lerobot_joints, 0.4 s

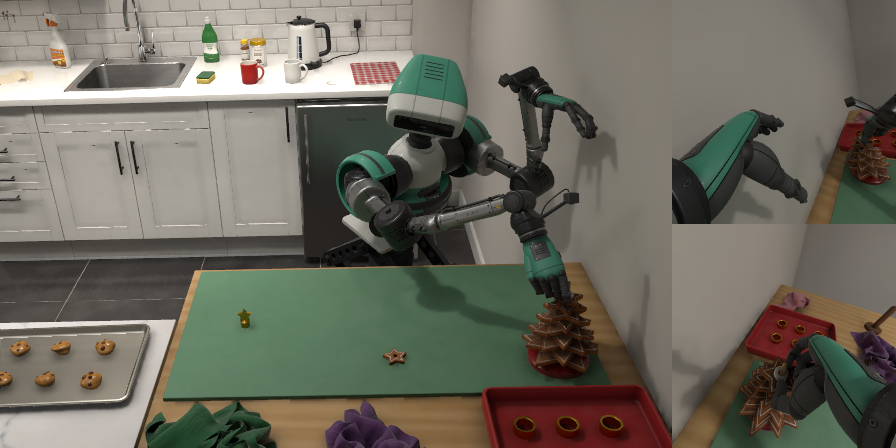R joints 108 31 -61 53 49 -81 69, 766 -281 185, 30 30 -91, 71 -71 0, 13, tips 18 28 106, 17 68 108, 6 44 68, -10 41 60, -22 41 55. L joints 95 -8 -16 102 10 -108 37, 546 4 391, 51 -38 -77, -84 -6 -53, 96, tips 15 12 123, 21 -106 124, 4 -106 125, -12 -107 122, -28 -104 102. Torso joints 167. Base. Camera 1427 -1484 1093, -66 57 -49, 66 75 -3
{"right_j1.pos": 107.7, "right_j2.pos": 30.5, "right_j3.pos": -60.7, "right_j4.pos": 53.4, "right_j5.pos": 49.1, "right_j6.pos": -80.7, "right_j7.pos": 69.2, "right_grip.pos": 14, "right_thumb_x.pos": 17.6, "right_thumb_y.pos": 27.6, "right_thumb_z.pos": 105.9, "right_index_x.pos": 17.4, "right_index_y.pos": 67.9, "right_index_z.pos": 107.8, "right_middle_x.pos": 6.1, "right_middle_y.pos": 44.0, "right_middle_z.pos": 67.8, "right_ring_x.pos": -10.1, "right_ring_y.pos": 41.2, "right_ring_z.pos": 60.0, "right_little_x.pos": -21.9, "right_little_y.pos": 40.5, "right_little_z.pos": 54.9, "left_j1.pos": 94.6, "left_j2.pos": -8.5, "left_j3.pos": -16.1, "left_j4.pos": 101.5, "left_j5.pos": 9.9, "left_j6.pos": -108.0, "left_j7.pos": 37.5, "left_grip.pos": 100, "left_thumb_x.pos": 15.2, "left_thumb_y.pos": 12.0, "left_thumb_z.pos": 123.1, "left_index_x.pos": 21.1, "left_index_y.pos": -105.7, "left_index_z.pos": 124.2, "left_middle_x.pos": 4.0, "left_middle_y.pos": -106.3, "left_middle_z.pos": 125.3, "left_ring_x.pos": -12.5, "left_ring_y.pos": -106.9, "left_ring_z.pos": 121.5, "left_little_x.pos": -28.1, "left_little_y.pos": -104.4, "left_little_z.pos": 102.2, "t1.pos": 166.7, "forward.pos": 0.0, "left.pos": 0.0, "turn_left.pos": 0.0}

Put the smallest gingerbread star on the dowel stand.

{"right_j1.pos": 110.0, "right_j2.pos": 36.8, "right_j3.pos": -59.6, "right_j4.pos": 61.0, "right_j5.pos": 49.0, "right_j6.pos": -88.2, "right_j7.pos": 72.7, "right_grip.pos": 24, "right_thumb_x.pos": 16.3, "right_thumb_y.pos": 19.3, "right_thumb_z.pos": 106.5, "right_index_x.pos": 16.5, "right_index_y.pos": 74.6, "right_index_z.pos": 108.0, "right_middle_x.pos": 6.1, "right_middle_y.pos": 44.0, "right_middle_z.pos": 72.7, "right_ring_x.pos": -10.1, "right_ring_y.pos": 40.2, "right_ring_z.pos": 64.7, "right_little_x.pos": -20.9, "right_little_y.pos": 39.3, "right_little_z.pos": 58.7, "left_j1.pos": 94.5, "left_j2.pos": -8.5, "left_j3.pos": -16.2, "left_j4.pos": 101.5, "left_j5.pos": 9.8, "left_j6.pos": -108.0, "left_j7.pos": 37.5, "left_grip.pos": 100, "left_thumb_x.pos": 15.1, "left_thumb_y.pos": 12.0, "left_thumb_z.pos": 123.1, "left_index_x.pos": 21.1, "left_index_y.pos": -105.7, "left_index_z.pos": 124.2, "left_middle_x.pos": 4.0, "left_middle_y.pos": -106.2, "left_middle_z.pos": 125.3, "left_ring_x.pos": -12.5, "left_ring_y.pos": -106.9, "left_ring_z.pos": 121.5, "left_little_x.pos": -28.1, "left_little_y.pos": -104.4, "left_little_z.pos": 102.2, "t1.pos": 167.0, "forward.pos": 0.0, "left.pos": 0.0, "turn_left.pos": 0.0}
